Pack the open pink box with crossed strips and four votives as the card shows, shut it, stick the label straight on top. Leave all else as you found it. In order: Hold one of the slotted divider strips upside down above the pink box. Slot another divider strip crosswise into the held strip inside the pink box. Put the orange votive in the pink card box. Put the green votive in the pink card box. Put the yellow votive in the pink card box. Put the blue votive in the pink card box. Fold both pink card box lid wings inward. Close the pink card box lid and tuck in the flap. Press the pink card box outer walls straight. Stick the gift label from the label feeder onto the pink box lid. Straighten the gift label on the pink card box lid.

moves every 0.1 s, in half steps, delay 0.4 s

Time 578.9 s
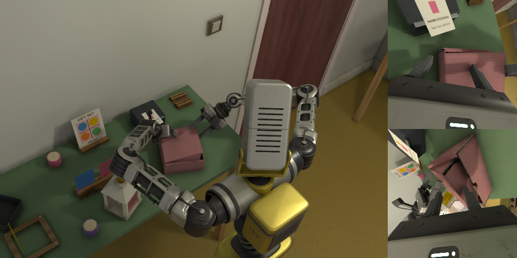C550 R522871556429563469570568478050e629814561 L490880557526583549596472496089e462803466

R526492507
R514496502
hold
hold
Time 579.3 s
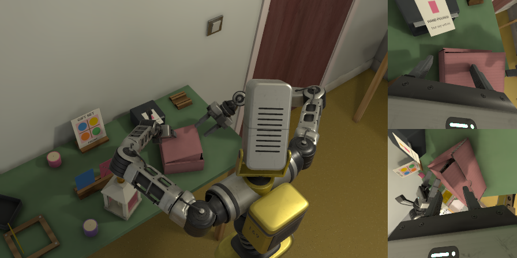C550 R528868557429563469570568478050e635814559 L490880557526583549596472496089e462803466

hold
hold
R500502503
hold
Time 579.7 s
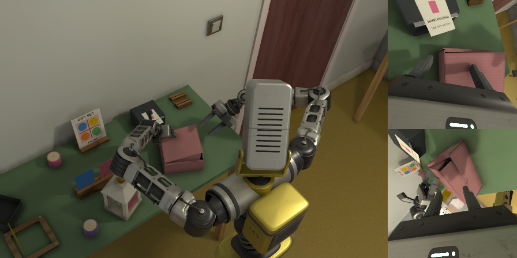C550 R532867558429563469570568478050e638813558 L490880557526583549596472496089e462803466

R500502503
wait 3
L502506501499500507500
R499500502500500500492 L502508501497500513500
R495498512502496494500 L504510501496498520500
R488496524507492485472 L503510500493498526500e532464530
R475494544513486472500 L502510501494500529500e535472533
